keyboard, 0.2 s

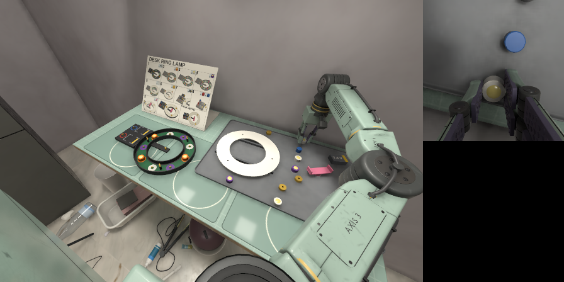R 412 479 531, 0 100 0, -98 0 21, 24. Base. Head 28 43. Camera 520, 0 68 73, 100 0 0

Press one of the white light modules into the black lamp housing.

> a24 r28 w3 q1 x10
